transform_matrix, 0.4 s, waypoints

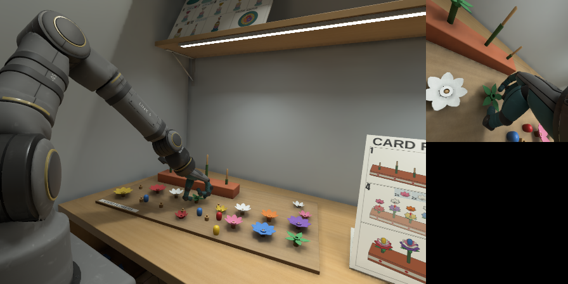R 514 48 21, 0 0 -100, 89 -45 0, 24, tips 13 14 90, 14 64 92, 6 37 62. Base. Camera -11 -340 314, 83 54 -16, 55 -83 5
matrix: 0.454 0.891 -0.001 0.514 0.891 -0.454 0.000 0.048 0.000 -0.001 -1.000 0.021; gripper: 0.024; thumb: 0.013 0.014 0.090; index: 0.014 0.064 0.092; middle: 0.006 0.037 0.062
base: 0.000 0.000 0.000

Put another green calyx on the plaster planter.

matrix: 0.454 0.891 -0.001 0.514 0.891 -0.454 0.000 0.048 0.000 -0.001 -1.000 0.022; gripper: 0.015; thumb: 0.013 0.019 0.090; index: 0.015 0.056 0.092; middle: 0.006 0.037 0.063
